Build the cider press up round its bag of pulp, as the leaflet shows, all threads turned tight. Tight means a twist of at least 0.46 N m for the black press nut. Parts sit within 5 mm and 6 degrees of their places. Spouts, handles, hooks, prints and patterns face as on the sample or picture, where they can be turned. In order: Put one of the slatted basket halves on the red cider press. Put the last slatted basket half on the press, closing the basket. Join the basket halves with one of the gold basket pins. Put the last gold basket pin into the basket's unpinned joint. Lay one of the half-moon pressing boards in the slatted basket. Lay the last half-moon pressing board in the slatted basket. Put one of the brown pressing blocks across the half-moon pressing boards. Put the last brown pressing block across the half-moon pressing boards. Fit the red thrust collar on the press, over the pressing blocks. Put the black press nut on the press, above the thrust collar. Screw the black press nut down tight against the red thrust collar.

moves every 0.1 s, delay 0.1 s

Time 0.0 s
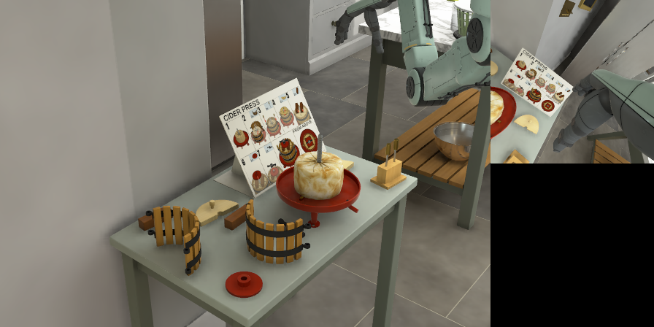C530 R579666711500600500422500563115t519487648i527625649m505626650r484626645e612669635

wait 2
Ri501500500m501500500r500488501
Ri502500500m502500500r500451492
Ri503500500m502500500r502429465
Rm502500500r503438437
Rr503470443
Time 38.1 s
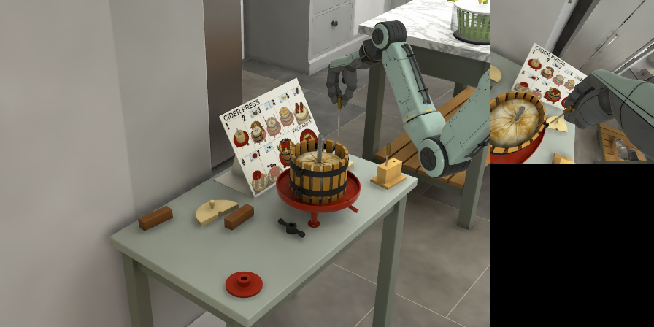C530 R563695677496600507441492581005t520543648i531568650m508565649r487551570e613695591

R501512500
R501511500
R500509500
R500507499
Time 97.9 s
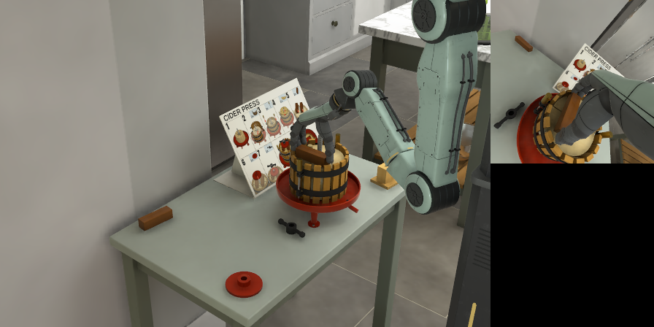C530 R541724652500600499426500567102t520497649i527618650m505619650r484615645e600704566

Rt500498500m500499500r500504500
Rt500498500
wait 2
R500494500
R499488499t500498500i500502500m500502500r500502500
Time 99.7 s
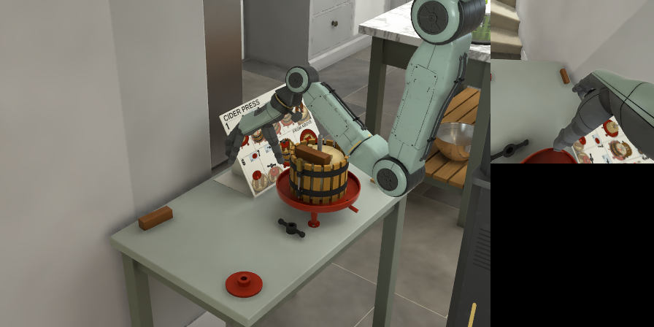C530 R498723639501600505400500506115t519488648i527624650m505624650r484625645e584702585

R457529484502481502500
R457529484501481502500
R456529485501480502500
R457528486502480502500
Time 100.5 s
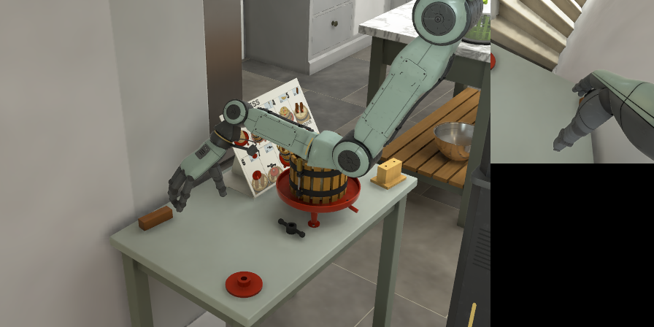C530 R460747627495599508414500450115t519488648i527624650m505624650r484625645e559694596

R475517492501489502500
R483512495501493502500
R492507497500496501500
hold
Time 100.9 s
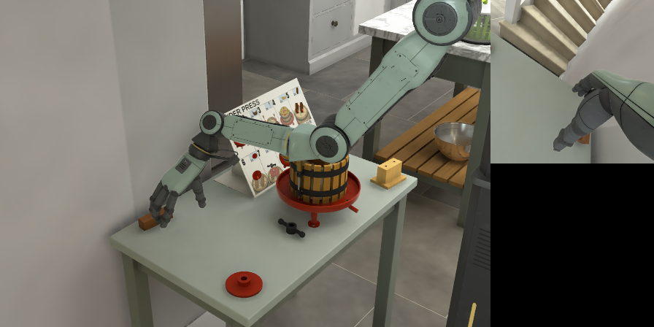C530 R448755623492599509424500435115t519488648i527624650m505624650r484625645e547686600

hold
hold
hold
B501500500
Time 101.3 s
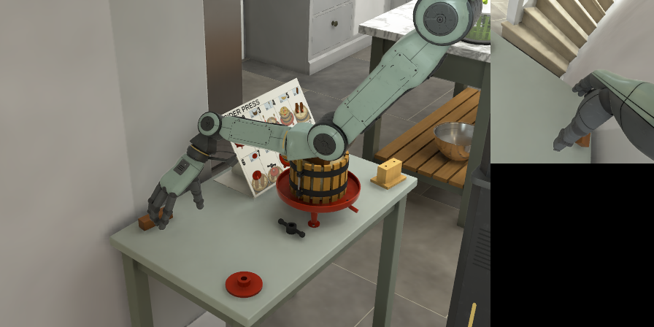C530 R448755623492599508425499434115t519488648i527624650m505624650r484625645e546686601

B509500500
B523500500
B536500500
B543500500
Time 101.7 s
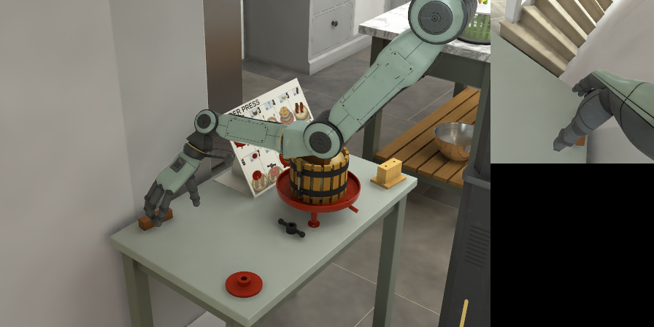C530 R443754627491599509424499434115t519488648i527624650m505624650r484625645e543686603

B543500500
B537500500
B525500500
hold
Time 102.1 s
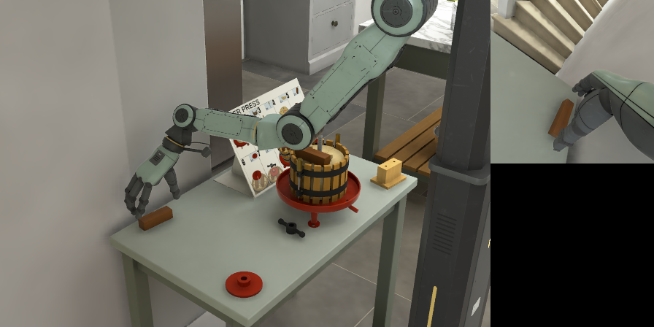C530 R429756638492599508424499434115t519488648i527624650m505624650r484625645e529686615

hold
hold
hold
hold
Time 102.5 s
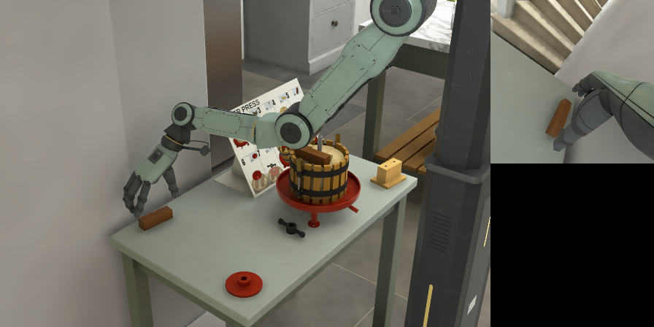C530 R429755638492599508425499434115t519488648i527624650m505624650r484625645e527686616

hold
hold
hold
R500502500
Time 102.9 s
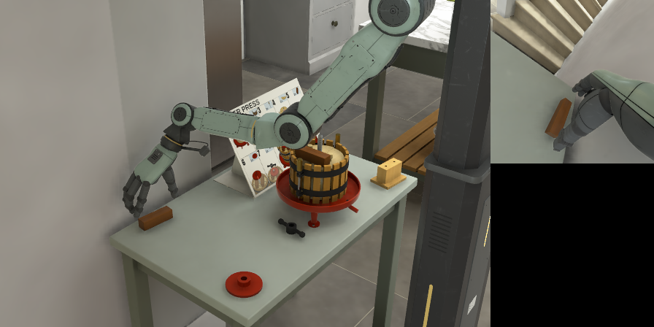C530 R428756639492599508424499434115t519488648i527624650m505624650r484625645e527686616

R499507501
R499512501
R499515501
R500516500
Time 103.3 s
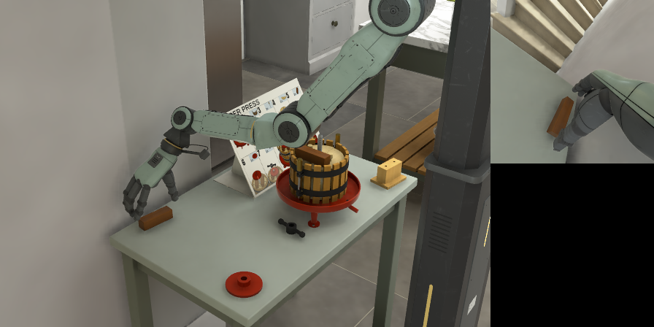C530 R428758639492599508425499434115t519488648i527624650m505624650r484625645e526685617

R500514500
R500511500
R500508500t500504501i500498500m500498500r500497500
Rt500508501i500495500m500495500r500494500
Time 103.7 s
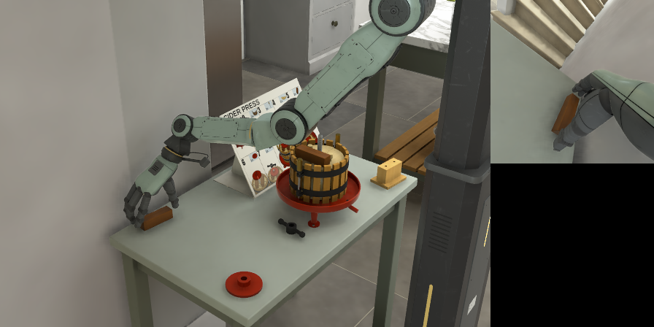C530 R428765639492599508425499434115t519488648i527624650m505624650r484625645e524684618

Rt500510500i500492500m500491500r500491500
R500500500t500511500i500491500m500490500r500490500
Rt500503500i500495500m500495500r500494500
Ri500499500m501500500r500495500
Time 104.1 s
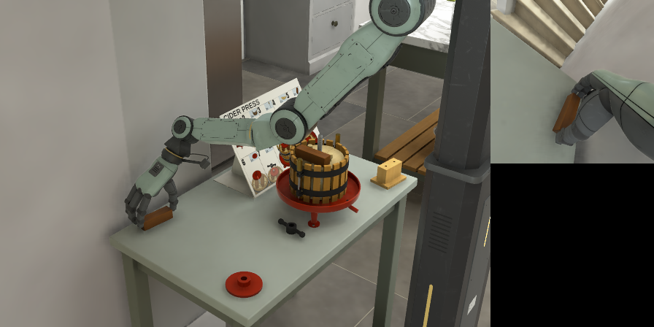C530 R428766639492599508424499434099t520498649i527616650m505616650r484615645e524684618

Rt500508501i500497501m500499500
Rt500515501i500494501m500498500
Rt500518501i500491501m500496500
R500499500m500495500
R500497500i500489501m500493500r500499500
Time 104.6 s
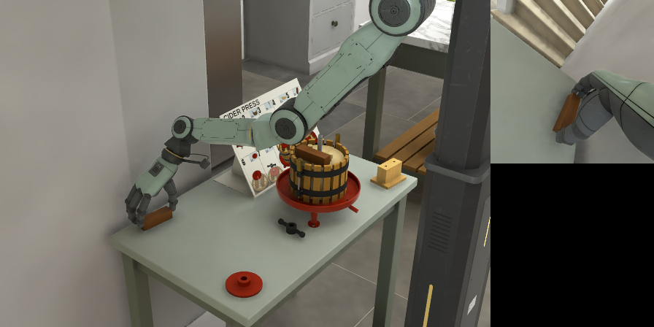C530 R428766639492599508424499434097t520500649i527615650m505616650r484611645e524684618

R500492500
R501486500501500500500t501516501
R502477501
R504469502500501500500
